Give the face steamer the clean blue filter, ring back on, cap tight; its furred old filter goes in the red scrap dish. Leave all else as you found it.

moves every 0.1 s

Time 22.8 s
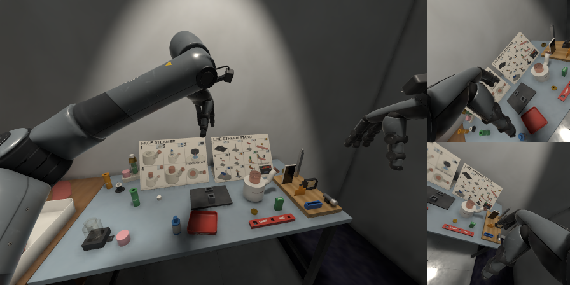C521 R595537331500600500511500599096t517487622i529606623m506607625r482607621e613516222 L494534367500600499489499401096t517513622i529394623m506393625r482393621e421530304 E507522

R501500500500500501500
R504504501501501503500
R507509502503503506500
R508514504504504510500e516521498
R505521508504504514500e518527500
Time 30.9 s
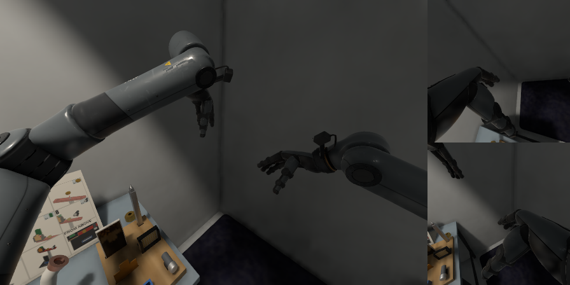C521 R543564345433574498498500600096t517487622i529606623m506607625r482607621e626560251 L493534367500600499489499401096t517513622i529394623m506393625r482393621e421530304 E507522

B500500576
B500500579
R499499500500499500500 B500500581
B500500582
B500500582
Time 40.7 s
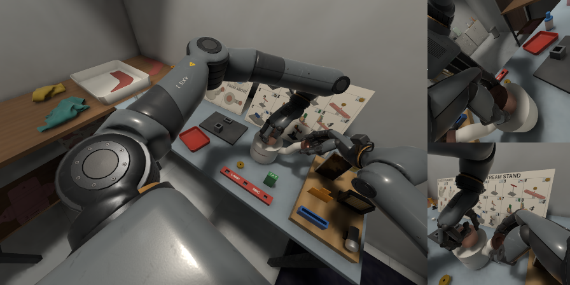C549 R581597331441573534549500587032t517518624i525567625m506566625r486563621e615578205 L555605349500600501582500558051t516489623i526421625m506421624r487460564e496536340 E542550

Rt501521496i499487497m500496498 Lr500500497
Rt501515497i499491498m500498498 Lr500500497
Rt501516496i499490497m500496498 L500499500500496500500t503469494r500500497
Rt502518496i499488497m500495498 L500499500500478500500
Rt502519496i499487496m500494498 L500499500500458499500r500499497e484500507
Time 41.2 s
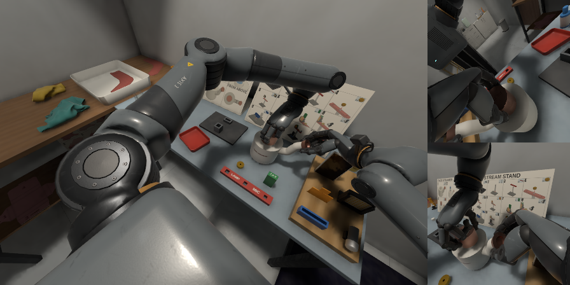C549 R581598331441573534550500587027t516523623i525566625m506567625r486561621e615579205 L555605349500600501573500569051t513489623i526421624m506421625r487460559e495536341 E542550

Rt503519496i499486496m500493498 L500499500500449499500
Rt503521495i499484495m500492497 L501499500499447499500t508470495e468494509
Rt503518495i499485495 L500499501499447499500r500499499
L500499501500447499500e456488506
Rt503516496i499486496m500493497 L499499502500447499500
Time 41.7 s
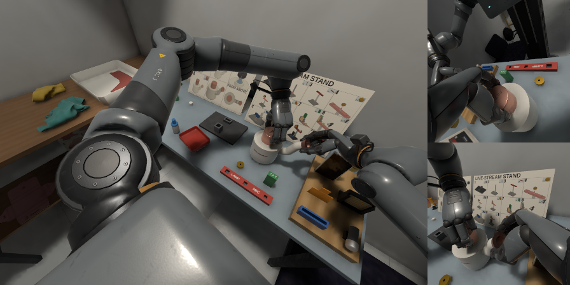C549 R581597331441573534549500587026t516524623i525566625m506567624r486561621e615578205 L556605349499600501475499597051t517489624i526421624m506421625r487458557e477532345 E542550

Rt503518496i499486496 L499499502500447499500e453484499
Rt503517496 L499499502500447499500
L498499501500448498500e461477491
L498499501500455498500
Rm500494498 L499500501500462499500
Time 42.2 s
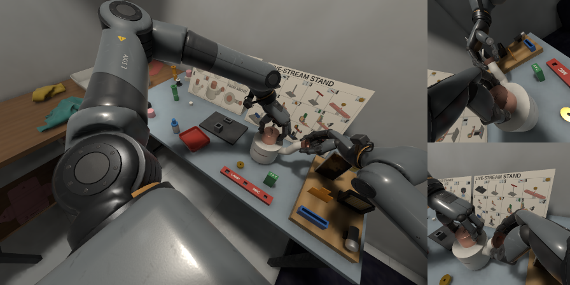C549 R581597331441573534549499587027t517523623i525566625m506567624r486561621e615579205 L556605349499600501408499539051t517488624i527420624m506421625r487458557e457522342 E542550

Rt503520495i499485495m500493498 L499500501500466499500e492473488
Rt503519495 L499499501500471499500
L499499501500476499500e502476489
Rt503521494i499484495 L499499500500478499500e497489494
Rt503524493i499483494m500492497 L498500499500479499500e489506501
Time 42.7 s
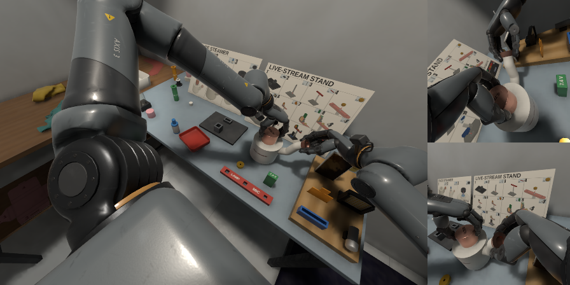C549 R580598331441573534549500587026t517523623i525566625m506567625r486561621e615579205 L556605349499600500400499493051t518488624i527420624m506421625r487458557e455511337 E542550

Rt503525493i499482494m500491497 L498500499500478499500t501470494i499517498r500499500e484520506
L499500499500469499500e485531510
Rt504522494i499484495m500492497 L499500500501459499500e494529510
Rt504517496i499487496m500494498 L499500500501452499500
L500499500500449499500
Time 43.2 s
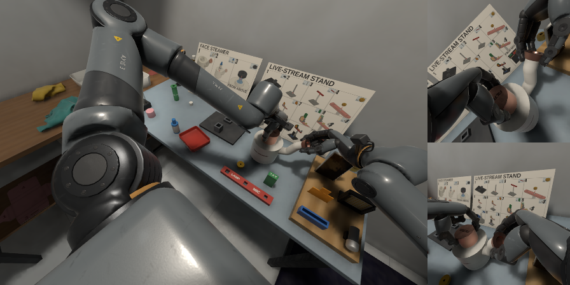C549 R581597331441573534549500587026t516523623i525566625m506567625r486561621e615578205 L556604349499600500432499427051t516488624i527421625m506421625r486457557e453522341 E542550

Ri499486496 L500499500500448499500e539498505
L500499500501447500500
Rt503519495i499485495m500493497 L500499500501447500500
Rt503517496i499486496m500494498 L500499499501448500500e549498496
L500499499501464500500
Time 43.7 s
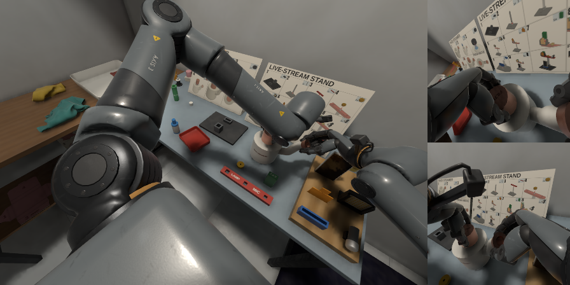C549 R581598331441573534549500587026t516523623i525566625m506566624r486561621e615579205 L555604349501600499514499401051t516489624i526421625m506421625r486457557e476521342 E542550

L500499499501485501500
Rt503518496 Lt505470494
Rt503519495i499485495m500493497
Rt503517496i499486496m500494498
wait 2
R499498499
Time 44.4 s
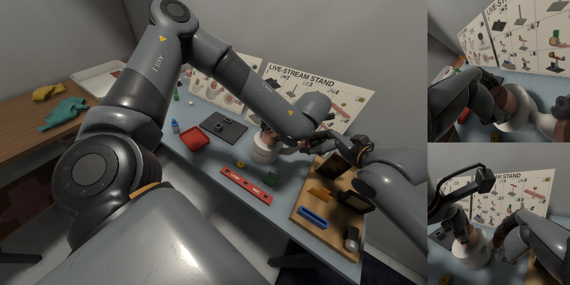C549 R581598331441573534549500587026t516523623i525566625m506567625r486561621e615579205 L555604349500600500527500404051t517489624i526421625m506421625r486457557e480521341 E542550

hold
R499498500
hold
L500499500
Lt503480498i499511499m500510498
Lt501495500i500503500m500503500
Lt500501500i500499500m500499500
Lt500501500i500499500m500499500
Lt500501500i500498500m500498500
Lt500502500i500498500m500498500
Lt501505500i501493500m500493500r500501502
Lt501508500i501491500m500488499r500502506
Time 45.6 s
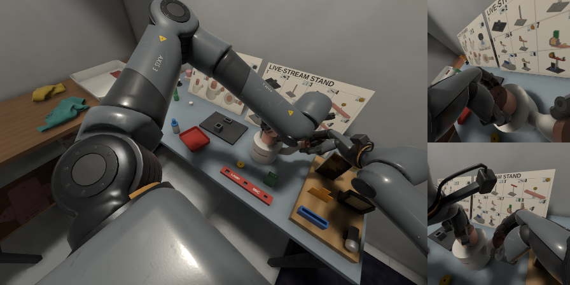C549 R581597331441573534549500587026t516523623i525566625m506567625r486561621e615579205 L555604349500600500527500404058t516492624i527418625m506418625r486457557e480521341 E542550

Lt500506499m500491499r500503507
Lt500503500m500496500r500502506
L499500499500506500500r500500504
Rt504517496 L499500500500526500500m500501500r500500503
L499500500500544500500t500499500
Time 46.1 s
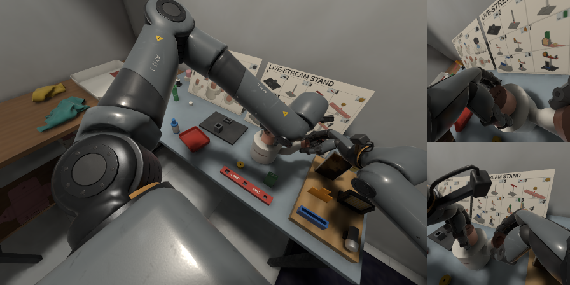C549 R580597331441573534549500587027t516523623i525566625m506567625r486561621e614579205 L555604349500600500510500400073t517498624i528409625m506409625r487460566e475521342 E542550

L498499500500551500500e452500501
Rt504519495i499485495m500493497 L498499500500553500500
Rt504521495i499484495 L500500499500553500500
Rt504518496i499486495m500494498 L500500499500551500500e465500494
Rt504521495i499484495m500493498 L499500500500546500500
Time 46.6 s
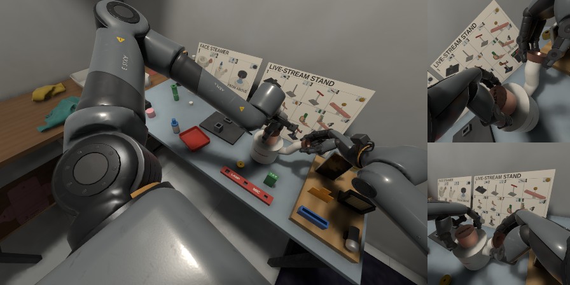C549 R581597331441573534549499587026t517523623i525566625m506566624r486561621e615578205 L556604349499600501423499436072t517497624i528409625m506409625r487460566e453522341 E542550

Rt504524493i499483494m500492497 L499499500500542500500e487491494
Rt504526493i498482494 L499499500499537500500
L500498501499531499500
Rt504518496i499486496m500494498 L501499502500527499500
Rt504517496 L501499501501527500500e504505503
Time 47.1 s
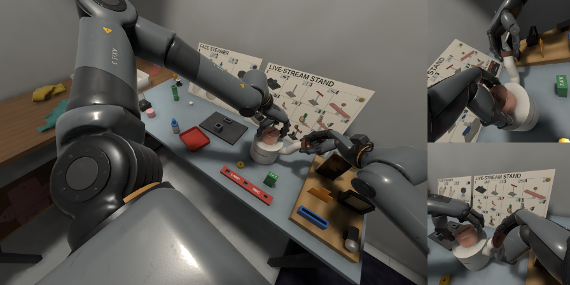C549 R581597331441573534549500587026t517524623i525566625m506566624r486561621e615579205 L555604349500600500400500492072t517497624i528409625m506409625r487460566e451517339 E542550

L500500500500529501500e502522509
Rt504519496i499485495 L499501499500533501500e503532512
Rt504522494i499483494m500493497 L499500499500535501500e508533512
Rt504525493i498481494m500492497 L499499499500540501500
Ri499482494 L500500499499547501500
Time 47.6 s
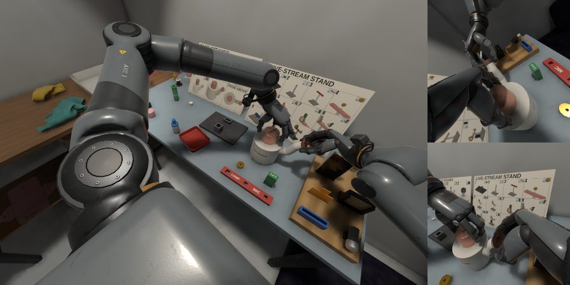C549 R581597331441573534549499587026t517523623i525565625m506566624r486561621e615579205 L555604349500600501418499557072t517497624i528409625m506409625r487460566e455531344 E542550

Rt504517496i499486496m500494498 L501500499499552501500
L500500499500553501500e546517504
L500500499501552501500
Rt504520495i499485495 L499500500501552501500e547509496
Rt504522494i499483494m500493497 L499501500501553502500e548503492
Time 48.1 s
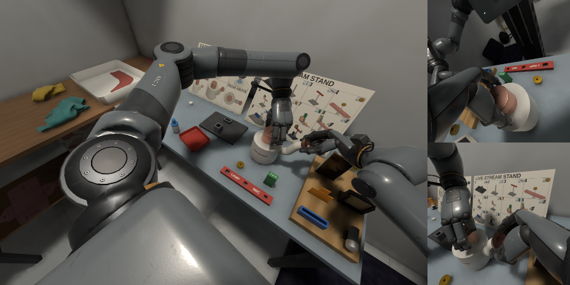C549 R581597331441573534549499587026t517523623i525566625m506566625r486561621e615578205 L555604349502600500502500600072t517497624i528409625m506409625r487460566e478540346 E542550

Rt504525493i498482493m500492497 L500500500502553502500
L500500500502553502500e536499489
Rt504521495i499484495m500494498 L499500500502552502500e529489488
Rt504517496i499486496m500495498 L499499500502536502500
L499499500502515501500
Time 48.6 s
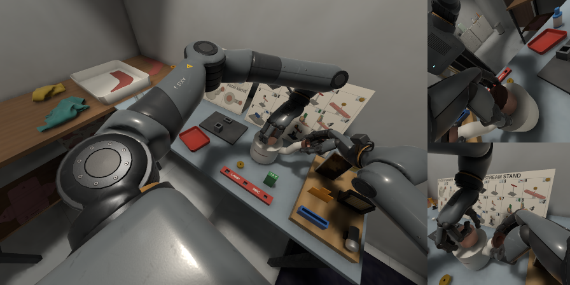C549 R580597331441573534549500587026t517523623i525566625m506566625r486561621e615578205 L555604349500600499580500561072t517497624i528409625m506409625r487460566e495538341 E542550

Rt504518496m500494498
Rt504521495i499484495m500493498 L499500501501501501500
Rt504524493i499482493m500492497
Rt504525492i498481493 L500499500t500499500i500499500m500501500
Lt500495500i500503499m500505500
